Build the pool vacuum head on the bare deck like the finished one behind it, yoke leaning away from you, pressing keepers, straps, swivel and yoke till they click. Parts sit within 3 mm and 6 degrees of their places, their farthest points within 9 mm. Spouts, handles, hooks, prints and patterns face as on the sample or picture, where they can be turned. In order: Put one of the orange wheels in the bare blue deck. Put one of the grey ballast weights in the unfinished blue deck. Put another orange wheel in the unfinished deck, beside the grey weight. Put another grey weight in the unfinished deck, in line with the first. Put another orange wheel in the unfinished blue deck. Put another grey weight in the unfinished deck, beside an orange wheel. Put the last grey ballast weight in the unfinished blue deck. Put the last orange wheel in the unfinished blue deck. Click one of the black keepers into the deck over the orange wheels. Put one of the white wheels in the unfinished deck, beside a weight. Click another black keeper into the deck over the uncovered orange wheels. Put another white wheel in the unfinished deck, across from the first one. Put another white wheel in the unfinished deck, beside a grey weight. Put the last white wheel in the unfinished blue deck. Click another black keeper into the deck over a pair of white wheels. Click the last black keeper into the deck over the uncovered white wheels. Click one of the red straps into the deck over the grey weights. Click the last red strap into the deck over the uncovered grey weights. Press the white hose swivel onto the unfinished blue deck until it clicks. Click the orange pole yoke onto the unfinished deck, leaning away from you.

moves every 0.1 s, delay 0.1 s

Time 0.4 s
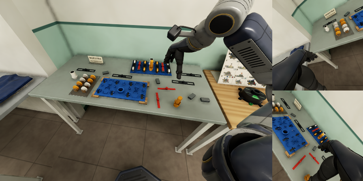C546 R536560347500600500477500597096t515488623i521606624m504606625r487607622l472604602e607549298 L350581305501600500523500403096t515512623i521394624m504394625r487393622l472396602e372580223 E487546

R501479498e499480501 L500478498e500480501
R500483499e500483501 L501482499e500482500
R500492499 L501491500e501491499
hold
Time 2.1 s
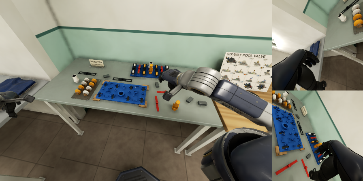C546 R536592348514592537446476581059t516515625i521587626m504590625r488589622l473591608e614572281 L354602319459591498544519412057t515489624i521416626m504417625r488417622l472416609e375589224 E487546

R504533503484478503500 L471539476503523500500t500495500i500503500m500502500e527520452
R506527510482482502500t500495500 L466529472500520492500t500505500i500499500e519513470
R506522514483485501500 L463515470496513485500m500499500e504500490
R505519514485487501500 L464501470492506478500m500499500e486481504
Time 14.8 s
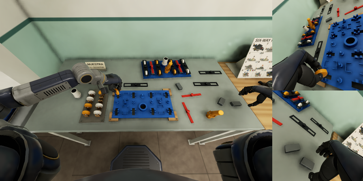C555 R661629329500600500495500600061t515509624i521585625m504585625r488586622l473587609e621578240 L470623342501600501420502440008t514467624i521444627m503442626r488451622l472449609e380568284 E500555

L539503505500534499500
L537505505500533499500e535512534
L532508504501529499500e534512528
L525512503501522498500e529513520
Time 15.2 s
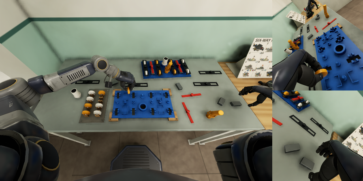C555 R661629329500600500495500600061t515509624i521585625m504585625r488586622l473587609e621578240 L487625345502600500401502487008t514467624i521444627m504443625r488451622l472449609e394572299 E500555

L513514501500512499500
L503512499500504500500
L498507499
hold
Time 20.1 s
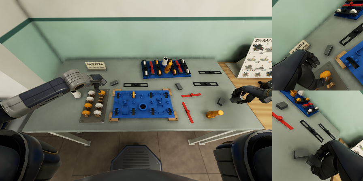C555 R647631332501600502480499598023t516526624i521564625m504564625r488562622l473561609e619581238 L440627348500600501496501400040t515481624i521425625m504426626r487425622l473423610e376573272 E500555

R436495505502477500500e497506497
R435498505502476500500e497508502
R436498505503476500500e498508506
R436499505503476501500e499507511
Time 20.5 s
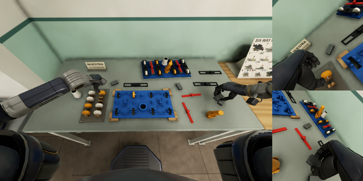C555 R619629334500600505447496584023t516526624i521564625m504564625r488562622l473561609e618584236 L439627349500600501497501400040t515481624i521425625m504426626r487425622l473423610e376573272 E500555

R436499505502476501500e499506516
R436498506502477501500t499521493r500496498e499506520
R436499506502477502500e499505524
R437499505502476502500e498504529
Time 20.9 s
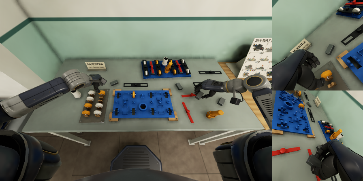C555 R594629337497600508423493563023t516526624i521564625m504564625r488562622l473561609e618587242 L439627349500600501497501400040t515481624i521425625m504426626r487425622l473423610e376573272 E500555

R437499505502476502500e497504533
R436499506502477502500e495504537
R437499506502477502500t498521494r501497499e492503541
R438501505502477502500e488502544
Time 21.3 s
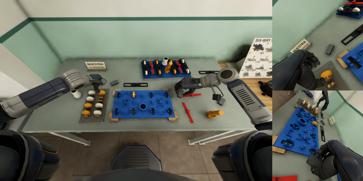C555 R563629340491599509404489527022t516526624i521564625m504564625r487562622l473561609e616588257 L439627348500600501497501400040t515481624i521425625m504426626r487425622l473423610e376573272 E500555

R441504505502478502500e484503544
R451510504501482502500e483505538
R465515503501487502500e484507527
R481515501501493501500
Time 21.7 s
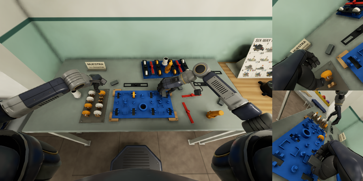C555 R541632342486599507401487499023t515526624i521564625m504564625r488562622l473561609e610590275 L439627348500600501497501400040t515481624i521425625m504426626r487425622l473423610e376573272 E500555

R494512499
R501506499
hold
hold
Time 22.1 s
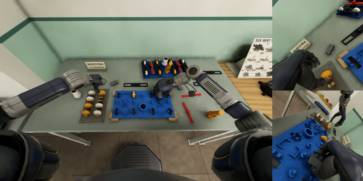C555 R536638342485599507401486492023t515526624i521564625m504563625r488562622l473561609e607592278 L439627348500600501497501400040t515481624i521425625m504426626r487425622l473423610e376573272 E500555

hold
R500499499
hold
R501499499 L501499498
hold
R501499499
hold
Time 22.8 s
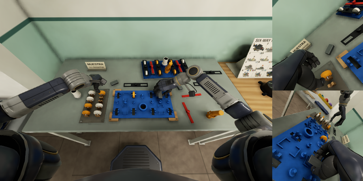C555 R536638343485599507401486493023t515526624i521564625m504563625r488562622l473561609e607592278 L439627348500600501497501400040t515481624i521425625m504426626r487425622l473423610e376573272 E500555

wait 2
R499499499
R498499499499500500500
R499500499
R500502499
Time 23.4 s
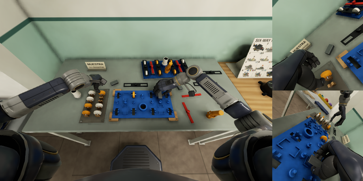C555 R536638342485599506401486493023t515526624i521564625m504564625r488562622l473561609e607592278 L440627348500600501497501400040t515481624i521425625m504426626r487425622l473423610e376573272 E500555

R500503498
hold
R500500498499500500500
R500500498498499500500
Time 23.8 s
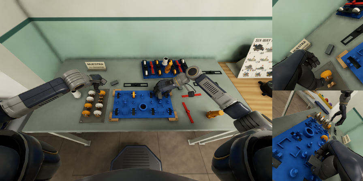C555 R536639342485599506401486493023t515526624i521564625m504564625r488562622l473561609e606593278 L439627348500600501497501400040t515481624i521425625m504426626r487425622l473423610e376573272 E500555

R500500499496499500500
R500500501495499500500i500489497
R501499501496500499500
R501499500499500498500
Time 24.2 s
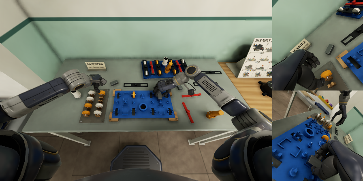C555 R536640342485599499401485493023t515526624i521564625m504564625r488563622l473561609e605592280 L440627348500600501497501400040t515481624i521425625m504426626r487425622l473423610e376573272 E500555

R500500499500500496500
R498502499501500494500
R498502500501500494500
R498502499500500495500
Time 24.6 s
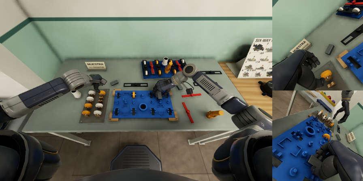C555 R536641343491600499401491493023t515526624i521564625m504564625r488563622l473561609e605591283 L440627348500600501497501400040t515481624i521425625m504426626r487425622l473423610e376573272 E500555

R498501499500500497500
hold
hold
R500499499500500500500t499516496i500492498m500495499r500497499 L500502499t500496500i500503500m500505500r500505500l500503500
